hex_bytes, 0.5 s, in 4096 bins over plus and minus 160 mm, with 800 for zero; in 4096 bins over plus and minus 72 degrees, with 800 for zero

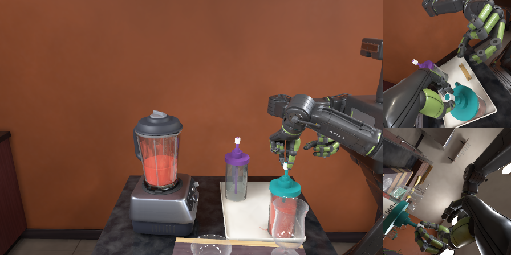R 388 396 950, -88 3 -47, 47 -6 -88, 24, tips 15 27 124, 24 66 125, 6 66 125, -10 40 66, -22 39 60. L 295 421 899, 1 100 -6, 5 -6 -100, 12, tips 15 -33 124, 24 -59 126, 6 -61 126, -10 -43 56, -22 -41 51. Base. Camera 1604, 0 31 95, 100 1 0

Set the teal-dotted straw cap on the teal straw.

80380A803800800800BFF8008008008008008008008008008008008008008008008027FF819801800807BFB8028C682180A76080E7F775B81E7FC8048167FD800813800800800
